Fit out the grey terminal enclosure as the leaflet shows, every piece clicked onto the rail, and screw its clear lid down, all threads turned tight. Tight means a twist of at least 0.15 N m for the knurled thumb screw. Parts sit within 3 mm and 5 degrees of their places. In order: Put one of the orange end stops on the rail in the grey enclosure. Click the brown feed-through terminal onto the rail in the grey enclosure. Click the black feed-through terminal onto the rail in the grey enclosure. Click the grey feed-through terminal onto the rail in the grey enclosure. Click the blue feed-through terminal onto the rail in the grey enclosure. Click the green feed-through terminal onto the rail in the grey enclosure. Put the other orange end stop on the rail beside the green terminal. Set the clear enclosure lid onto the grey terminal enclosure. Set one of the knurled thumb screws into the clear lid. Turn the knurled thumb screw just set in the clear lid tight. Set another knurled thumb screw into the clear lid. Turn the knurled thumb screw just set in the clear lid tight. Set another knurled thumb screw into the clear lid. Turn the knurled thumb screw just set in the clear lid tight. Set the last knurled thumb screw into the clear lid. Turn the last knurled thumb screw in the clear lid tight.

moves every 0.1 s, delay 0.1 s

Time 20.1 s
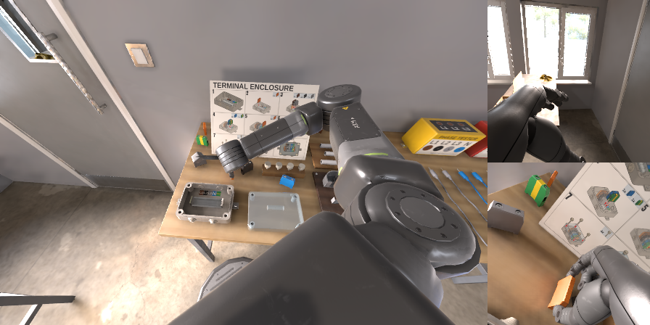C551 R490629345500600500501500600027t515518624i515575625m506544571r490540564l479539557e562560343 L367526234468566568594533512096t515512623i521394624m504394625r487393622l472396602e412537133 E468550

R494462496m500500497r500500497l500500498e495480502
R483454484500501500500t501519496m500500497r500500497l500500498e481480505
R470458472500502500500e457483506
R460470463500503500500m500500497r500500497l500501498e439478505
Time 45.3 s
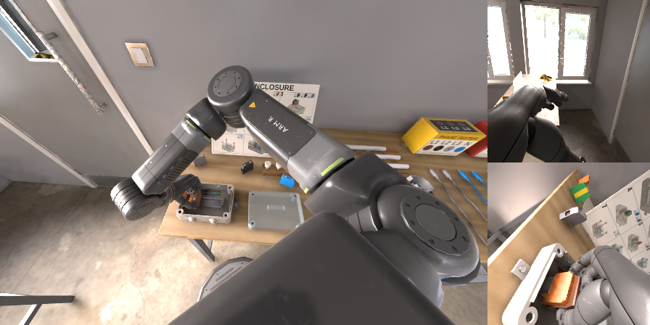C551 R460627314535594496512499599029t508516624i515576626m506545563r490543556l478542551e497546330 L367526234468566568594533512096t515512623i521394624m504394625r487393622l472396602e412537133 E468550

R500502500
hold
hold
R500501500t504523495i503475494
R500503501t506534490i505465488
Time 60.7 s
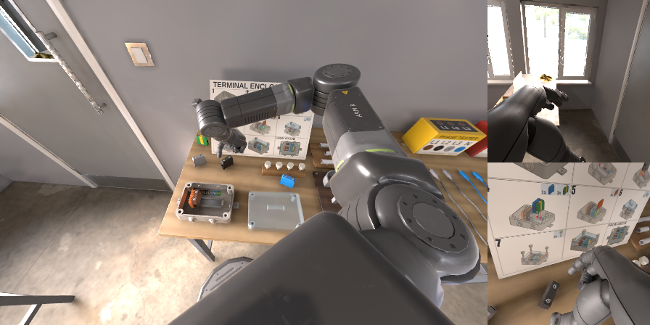C551 R487613355476597503576517563042t515507624i515586626m506543574r490541566l478539559e555549345 L367526234468566568594533512096t515512623i521394624m504394625r487393622l472396602e412537133 E468550

R498525502500501500500
R497530503
R496526504
R497520503
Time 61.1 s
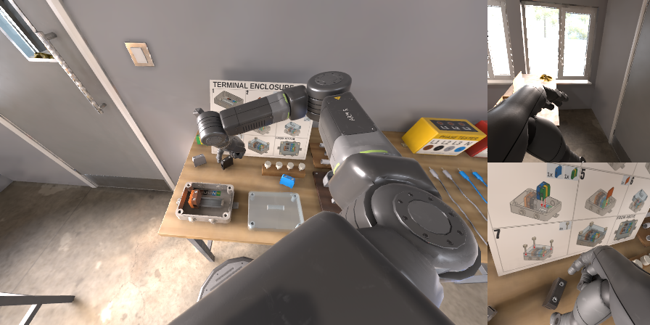C551 R485622355476597503576517562042t515507624i515586626m506543574r490541566l478539559e553553345 L367526234468566568594533512096t515512623i521394624m504394625r487393622l472396602e412537133 E468550

R499514502e496504500
R500508501
hold
R500500501
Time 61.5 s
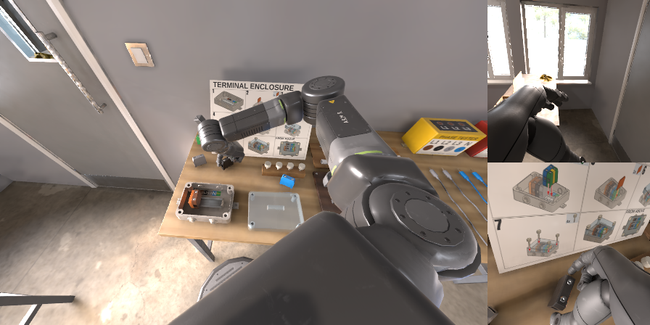C551 R485628356476597503576517562042t515507624i515586626m506543574r490541566l478539559e551556345 L367526234468566568594533512096t515512623i521394624m504394625r487393622l472396602e412537133 E468550

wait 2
Rt500504500i500496500
hold
Rt500504500
Rt500504500i500496500
Ri500496500
Rt500503500i500496500
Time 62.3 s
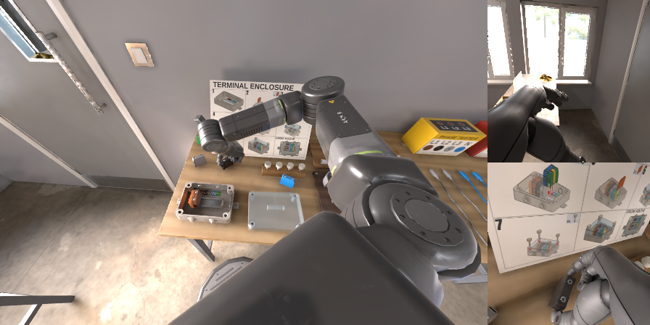C551 R485627356476597503576517562036t515512624i515582626m506543574r490541566l478539559e551556345 L367526234468566568594533512096t515512623i521394624m504394625r487393622l472396602e412537133 E468550

Rt501504500i500495500
Ri500495500
Rt500502500i500497500
Rt500509499i501490498m500500498r500500498l501500499
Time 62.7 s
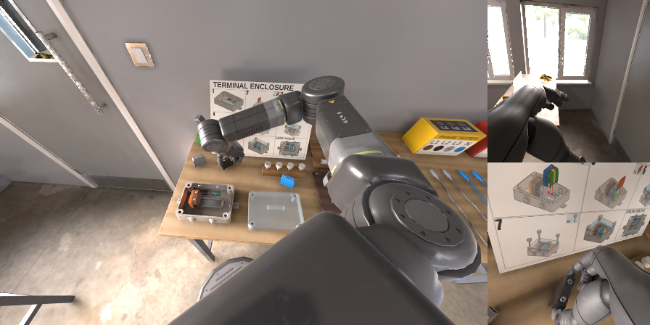C551 R485627356476597503576517562032t515514624i515578626m506543574r490541566l478539559e551556345 L367526234468566568594533512096t515512623i521394624m504394625r487393622l472396602e412537133 E468550

Rt501517498i502484497m500500497r500500497l501500497
Rt501520497i502482496m500500497
R502491500t501521496i502481496m500500497r500500497
R504476499m500500497r500500497l501501497
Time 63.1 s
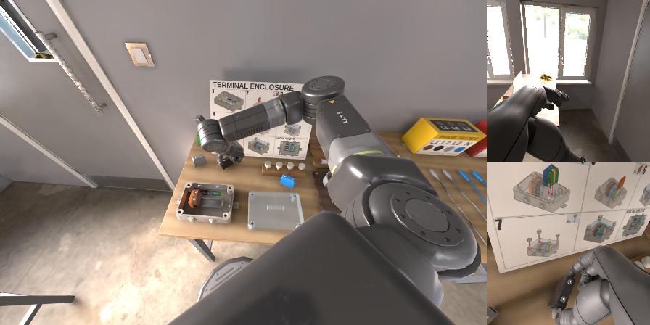C551 R485627356476597503576517562030t515515624i515576625m506543571r490541563l479539557e551556345 L367526234468566568594533512096t515512623i521394624m504394625r487393622l472396602e412537133 E468550

R500462490499494500500m500500497
R492454476499483500500m500500497r500500497e505475500
R483458461500474500500m500500497r500501497l500500498e496476500
R476470450500470500500e483483500
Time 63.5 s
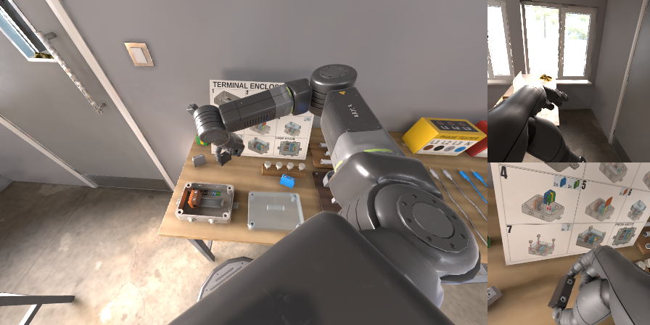C551 R483611349476597499566517573029t515516624i515576625m506544568r490541560l479540554e553549345 L367526233468566568594533512096t515512623i521394624m504394625r487393622l472396602e412537133 E468550

R472485444500469500500m500500497r500501497l500500498e474490501
R472498443499469500500e468496500
R473505446499471500500
R476511453499474500500m500501498r500501499l500501499
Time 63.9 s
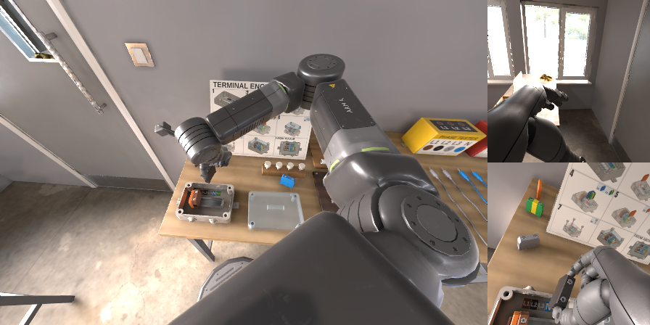C551 R472607325479597489529517594029t515516624i515576625m506544564r490542557l479540552e544544346 L367526234468566568594533512096t515512623i521394624m504394625r487393622l472396602e412537133 E468550

R484512467499481500500
R493506485499491501500
hold
hold
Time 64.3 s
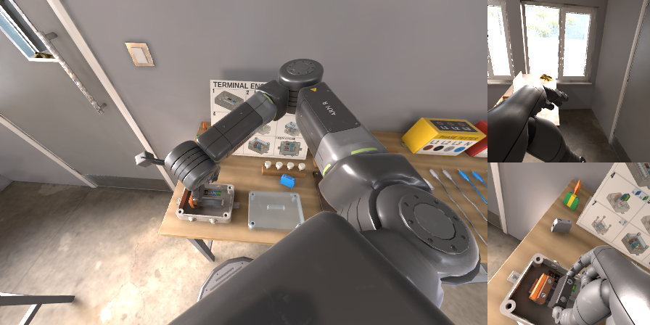C551 R467610313482597484507518598030t515516624i515576625m506545563r490542556l478541551e534546345 L367526234468566568594533512096t515512623i521394624m504394625r487393622l472396602e412537133 E468550

R501500502500500500500
R500501502
R499508502
R499516502501499500500
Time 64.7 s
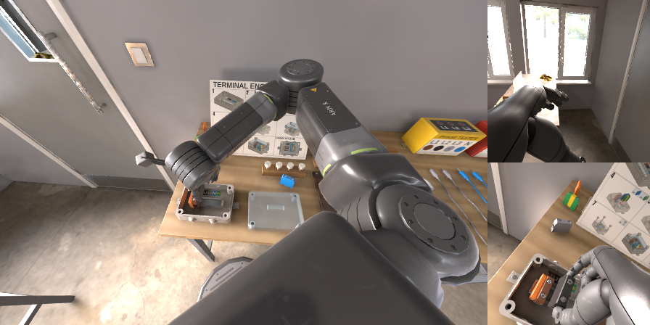C551 R466610314482597484507517598030t515516624i515576625m506545563r490542556l478541551e534547345 L367526234468566568594533512096t515512623i521394624m504394625r487393622l472396602e412537133 E468550

R500521502
R499521502e495510499
R498520502
R498518502
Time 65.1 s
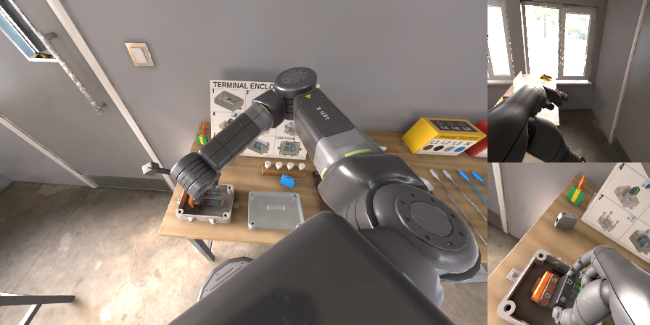C551 R466619314482597485506516598030t515516624i515576625m506545563r490542556l478541551e532551345 L367526234468566568594533512096t515512623i521394624m504394625r487393622l472396602e412537133 E468550

R498514501
R499509501
R499505500
R499503499
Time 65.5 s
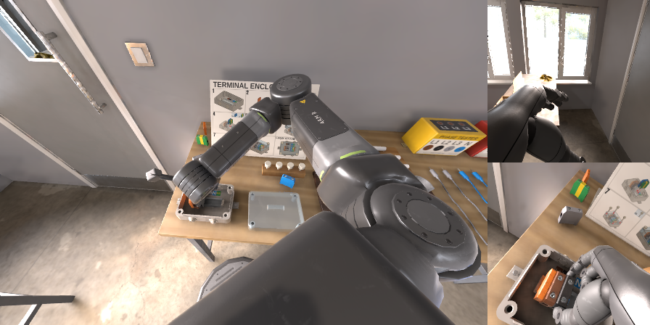C551 R465624314482597485506517598030t514515624i515576625m506545563r490542556l478541551e531555344 L367526234468566568594533512096t515512623i521394624m504394625r487393622l472396602e412537133 E468550

hold
R500502501
hold
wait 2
R500502501t504524495i503477495l500501500
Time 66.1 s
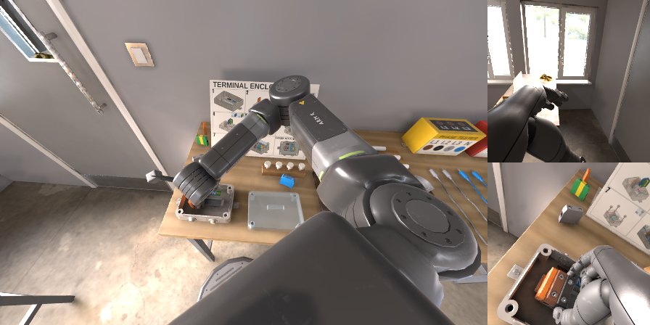C551 R465625314482597485506516598030t514516624i515576625m506545563r490542556l478541551e530555344 L367526234468566568594533512096t515512623i521394624m504394625r487393622l472396602e412537133 E468550

R500504501t505531492i504470491
R500507502t505533492i504469491
R500510502
R500513501
R500516501t504533492
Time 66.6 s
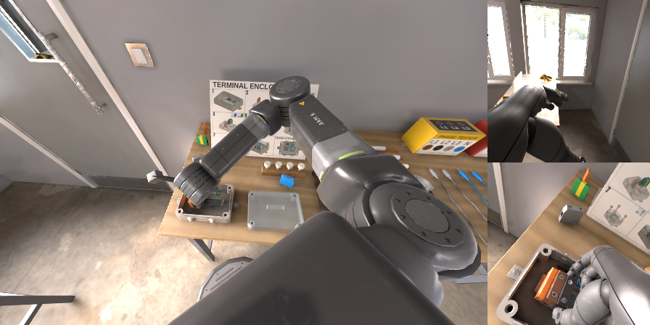C551 R465626314481597485506516599030t514515624i515575625m506545563r490542556l478542551e530556345 L367526234468566568594533512096t515512623i521394624m504394625r487393622l472396602e412537134 E468550

R499515501
hold
hold
R501506500
R501502500
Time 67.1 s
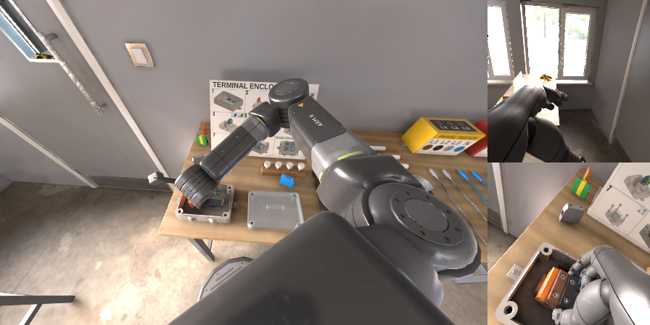C551 R464627315481597486506516599030t514514624i515574624m506545563r490542556l478542551e530557345 L366526234468566568594533512096t515512623i521394624m504394625r487393622l472396602e411537134 E468550

R501499500e499495500
R502496500
R502496500
hold
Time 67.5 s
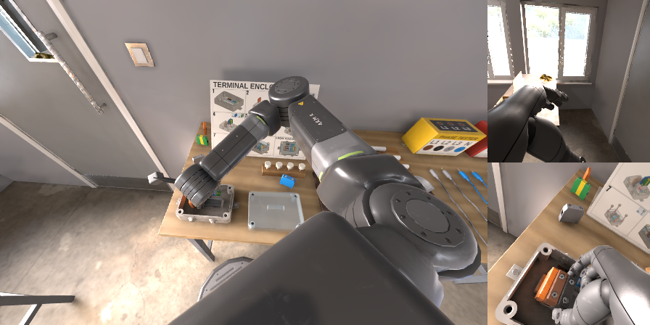C551 R465627314482597486506516599030t514514625i516575625m506545563r490542556l478542551e530556344 L367526234468566568594533512096t515512623i521394624m504394625r487393622l472396602e412537133 E468550

hold
Rt501517497i501484497
R501498501t500499500i500499500
Ri500501500
R501499500t500499500i500501500
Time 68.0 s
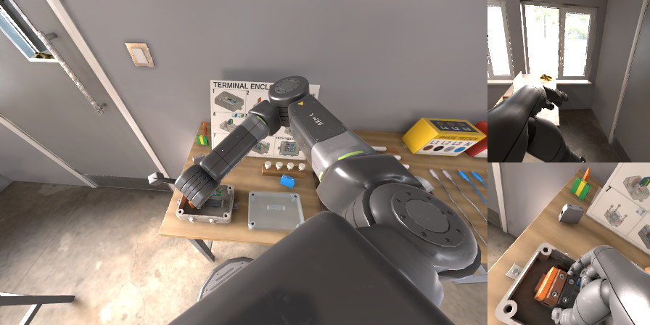C551 R465626314482597486506516599032t515513625i516576625m506545563r490542556l478542551e531556344 L367526234468566568594533512096t515512623i521394624m504394625r487393622l472396602e412537133 E468550

Rt500499500i500502500
R501497501t500498500i500502500
R501486501t500493499i500508500m500499504r500499502l501498502
R500473503500501499500t501494500i500509500m500498507r500498506l500499503
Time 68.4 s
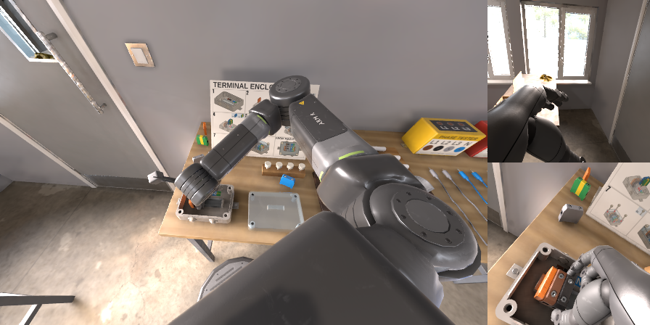C551 R465625314482597485506516598035t515511625i516579625m506545563r490542556l478542551e531555344 L367526234468566568594533512096t515512623i521394624m504394625r487393622l472396602e412537133 E468550

R497464513501510498500t501497500i500506500m500499509l501498506
R494463525502520496500r500499503l500500504e489477497
R491471538503527494500t500501500m500501504r500500502l500500502
R489483546503530493500r500500502l500500502e481482495
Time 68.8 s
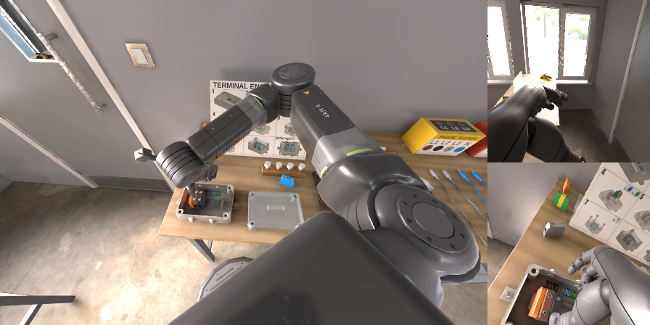C551 R464612321483598490525514596043t516507625i515586625m506543572r490540562l478540556e530548344 L367526234468566568594533512096t515512623i521394624m504394625r487393622l472396602e412537133 E468550

R488492551502531493500m500500502e477481492
R488497552502531493500r500500502e474479490
R488502552501531493500r500500502l500500501e470485488
R488506550500530493500r500500502e467497487
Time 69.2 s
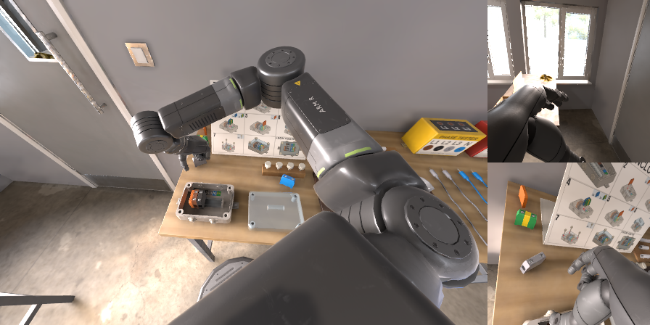C551 R459608341492600499565507576043t515507624i516586625m506543574r490540564l478540558e521540341 L367526234468566568594533512096t515512623i521394624m504394625r487393622l472396602e412537133 E468550

R489509545500528494500e466509487
R492511537500523495500l501499501
R496507523500514497500
hold
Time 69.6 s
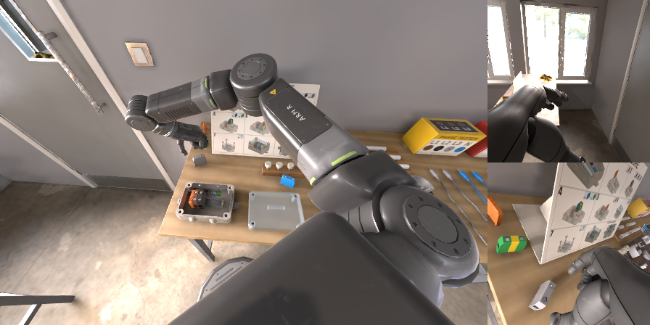C551 R455612358500600499588501547043t515507624i516586625m506543574r490540566l479539559e508542336 L367526234468566568594533512096t515512623i521394624m504394625r487393622l472396602e413537133 E468550

hold
hold
hold
R501500501
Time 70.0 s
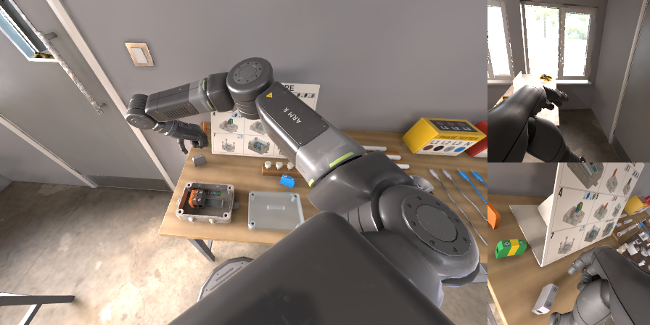C551 R455612359500600499589500546043t515507624i516586625m506543574r490540566l479539560e506544335 L367526234468566568594533512096t515512623i521394624m504394625r487393622l472396602e412537133 E468550

hold
R502500501
hold
hold
hold
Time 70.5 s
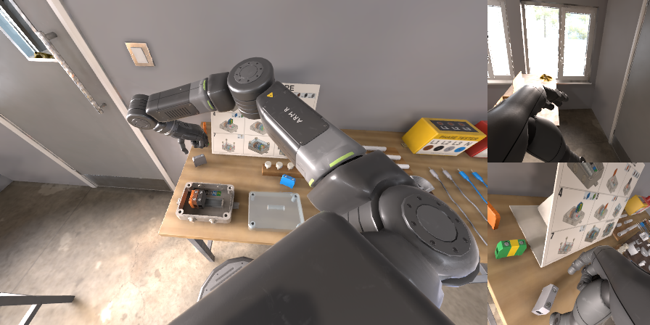C551 R455613359500600499589500546043t515507624i516586625m506543574r490540566l479539560e507544335 L367526234468566568594533512096t515512623i521394624m504394625r487393622l472396602e412537133 E468550

R500513499
R500526499
R501531499
R501527500
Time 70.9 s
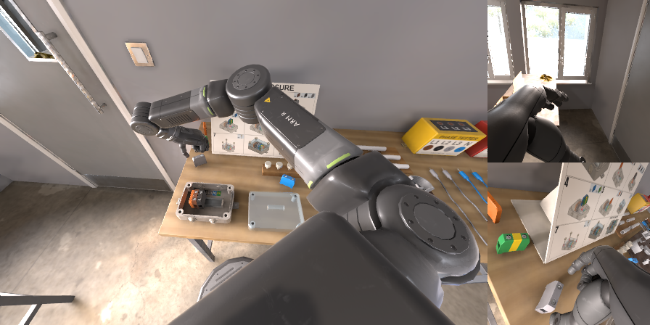C551 R455619358500600499589500546043t515507624i516586625m506543574r490540566l479539560e506547335 L367526234468566568594533512096t515512623i521394624m504394625r487393622l472396602e412537133 E468550

R501521501501501500500
R501515501
R501508500
hold
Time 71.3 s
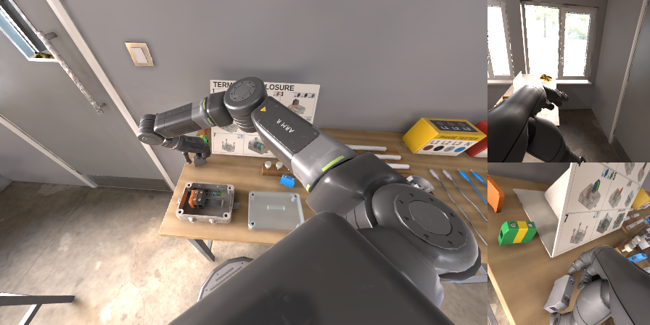C551 R455628358500600500589500545043t515507624i516586625m506543574r490540566l479539560e505553335 L367526234468566568594533512096t515512623i521394624m504394625r487393622l472396602e412537133 E468550

hold
Rt500502500i500497500
Rt500504500i500494500
hold
Rt500504500i500495500
Rt500504500i500495500
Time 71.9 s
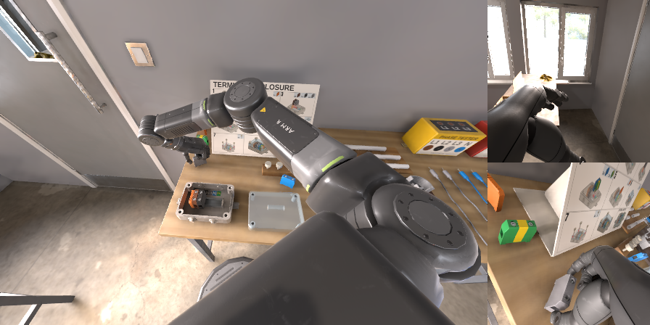C551 R455628358500600500589500545037t515510624i516581625m506543574r490540566l479539560e505553335 L367526234468566568594533512096t515512623i521394624m504394625r487393622l472396602e412537133 E468550

Ri500495500
Rt500503500i500495500
Rt500499500i499500500
Rt500506499i500494499m500500499l500500499
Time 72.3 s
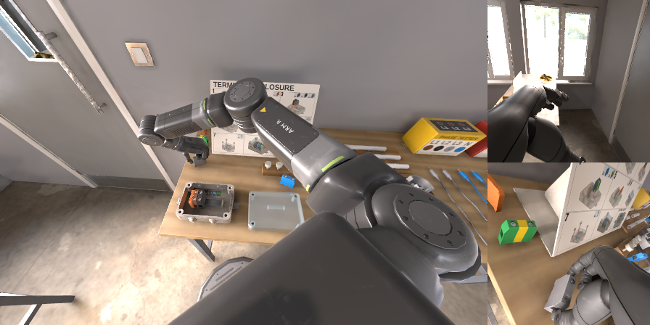C551 R455628358500600500589500545032t515513625i515577625m506543574r490540566l479539560e505553335 L367526234468566568594533512096t515512623i521394624m504394625r487393622l472396602e412537133 E468550

Rt501514498i501488498m500500497r500500497l500500498
R501497501t501520497i502482497l500500497
R501486501m500500497e501488500
R501473499500498501500t501520497i502480496m500500497r500500497l501501497
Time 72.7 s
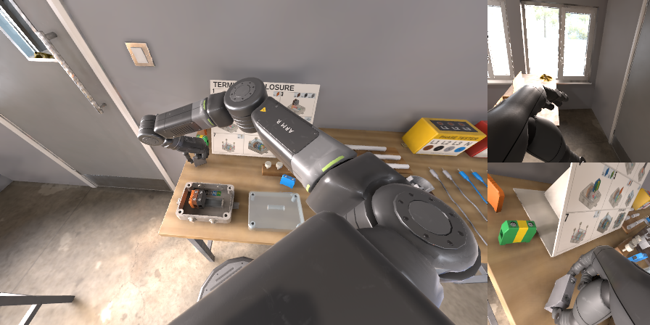C551 R456627358500600500589500545029t515515624i515576625m506543572r491540563l479539557e505553335 L367526234468566568594533512096t515512623i521394624m504394625r487393622l472396602e412537133 E468550

R504461490500490501500m500500497
R509458478499481500500m500500497r500500497l501501498
R513463465500474500500m500500497r500500497l500500498
R516473455500470500500e524468505
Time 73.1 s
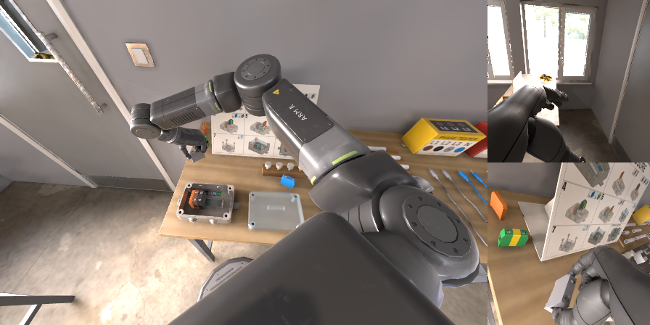C551 R457612352500600500579500561029t515515624i515575625m506543568r491540560l479540554e510543337 L367527234468566568594533512096t515512623i521394624m504394625r487393622l472396602e413537133 E468550

R518484449500468499500m500500497r499501497l500500498
R519493447499468499500
R518501447499468499500
R518506449499469500500m500501498r500501499l500501499
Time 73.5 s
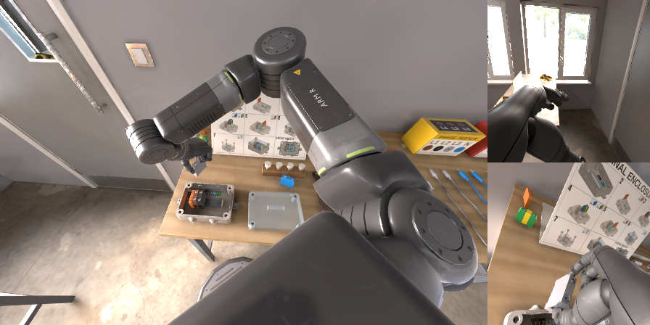C551 R464607332500600501545500589029t515515624i515575625m506543565r490541557l479540552e519532339 L367526234468566568594533512096t515512623i521394624m504394625r487393622l472396602e412537133 E468550

R516510454499472500500e499496499
R514511463499477500500
R508508478499486499500t500520497m500501499r500501499l500501499
hold
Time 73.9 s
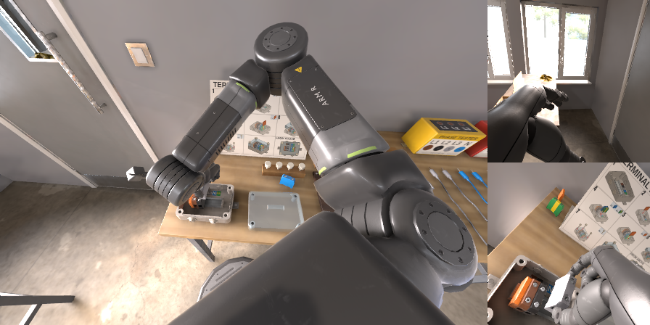C551 R470610314500600500509500600030t515515624i515575625m506544563r490542557l478541552e519531339 L367526234468566568594533512096t515512623i521394624m504394625r487393622l472396602e412537133 E468550

hold
hold
hold
hold
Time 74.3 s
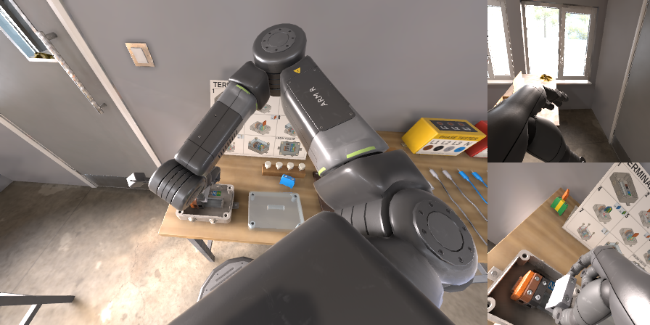C551 R471611313500600500508500600030t514515624i515575625m506545562r490542556l478542551e519531339 L367526234468566568594533512096t515512623i521394624m504394625r487393622l472396602e412537133 E468550

R500500502
hold
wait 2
R500508501501500502500
R500517501501500503500
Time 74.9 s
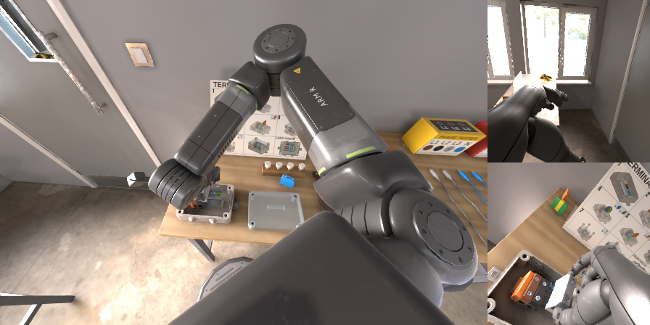C551 R470611313500600500508500600030t514515624i515575625m506545562r490542556l478542551e519531339 L367526234468566568594533512096t515512623i521394624m504394625r487393622l472396602e412537133 E468550

R499522501
R498521502500500501500
R498520502
R498518502
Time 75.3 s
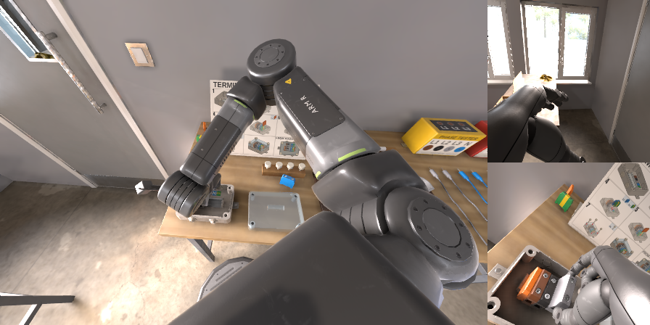C551 R470620313498600501508499600030t514515624i515575625m506545562r490542556l478542551e517537339 L367526234468566568594533512096t515512623i521394624m504394625r487393622l472396602e412537133 E468550

R499514502
R499508501t502520497r499501500
R499505499
R499503499
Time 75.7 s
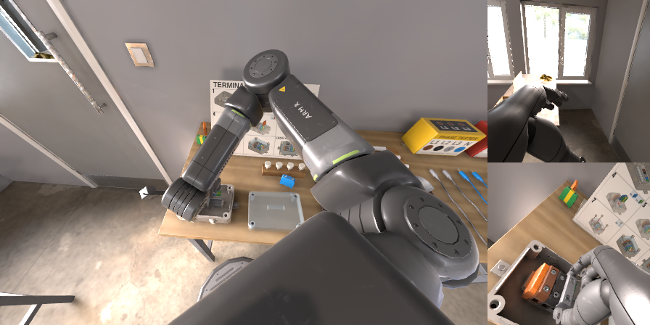C551 R469625314498600501508499600030t513515624i515575625m506545562r490543556l478542551e515542339 L367526234468566568594533512096t515512623i521394624m504394625r487393622l472396602e412537133 E468550

R499503500
R500502501
Rt504519497
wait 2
R500503501t505528494i504472493e497499499
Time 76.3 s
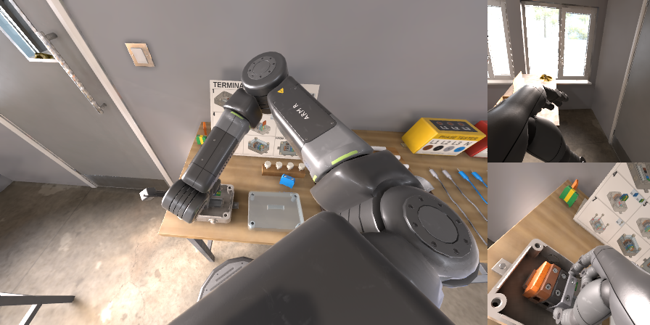C551 R469625313497600501508499600030t513515624i515575625m506545562r489543556l478542551e514543339 L367526234468566568594533512096t515512623i521394624m504394625r487393622l472396602e412537134 E468550

R499504502t505532492i504469491
R499506502t505533491i504468490
R499509501e500515501
R500513501t506533491e501519502
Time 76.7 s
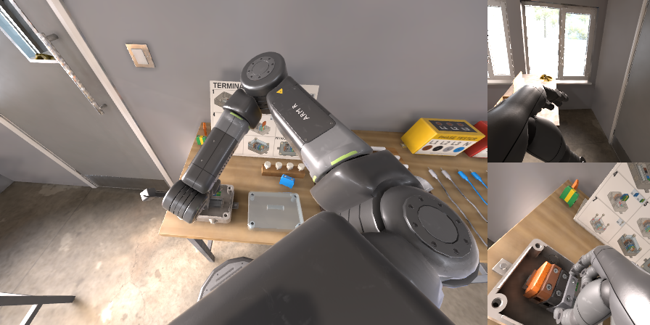C551 R468626314497600501508499600029t512516624i514575625m506545562r489543556l478542551e514542339 L367527234468566568594533512096t515512623i521394624m504394625r487393622l472396602e412537134 E468550

R500515502t505533492e501519502
R500514502e499515500
hold
hold
